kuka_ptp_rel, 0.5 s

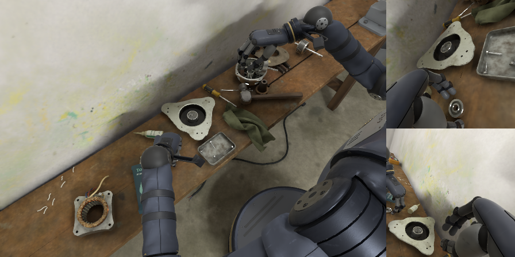R joints 15 29 -12 122 65 -65 -10, 480 -90 203, 15 48 -87, 63 62 46, 10, tips 15 34 125, 24 60 126, 7 59 126, -10 40 66, -22 39 60. L joints 15 50 -33 108 60 -53 -16, 472 220 20, 2 -2 -100, -68 73 -3, 44, tips 15 -17 124, 24 -76 126, 6 -76 125, -10 -40 66, -21 -39 59. Torso joints 628. Base. Camera 137 405 783, 41 -33 -85, -66 -75 -3

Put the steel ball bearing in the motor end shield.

R: GRIP(10.7)
L: PTP_REL {A1 -0.16, A2 -0.19, A3 -0.14, A4 -0.38, A5 -0.11, A6 0.34, A7 -0.27}
L: GRIP(42.6)
L: SET_thumb({thumb_x 0.4, thumb_y -2.5, thumb_z 0.0})
L: SET_index({index_x 0.0, index_y 2.5, index_z 0.0})
L: SET_middle({middle_x 0.0, middle_y 2.0, middle_z 0.0})
